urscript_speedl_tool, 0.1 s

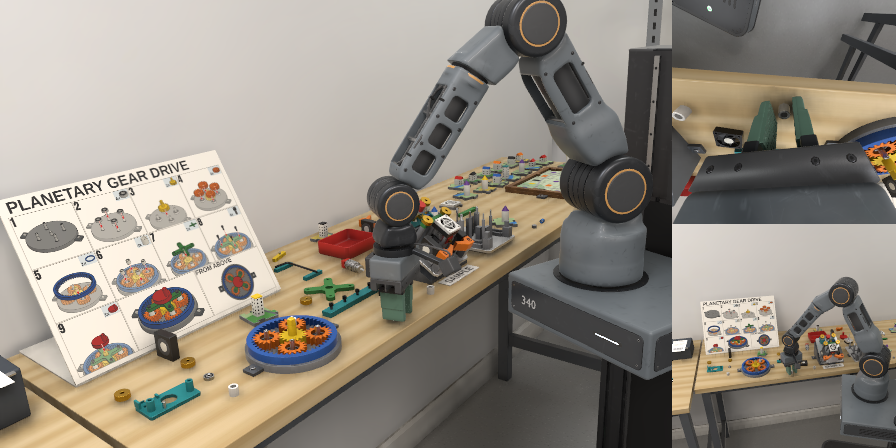R 72 461 991, 0 100 0, -43 0 -90, 21. Base. Camera 482, -2 29 96, 100 7 0

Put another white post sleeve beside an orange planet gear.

speedl(in_tool([0.000, 0.000, 0.000, 0.00, 0.00, 0.00]), a=5)
rq_move(235)
set_base([0.000, 0.000, 0.00])
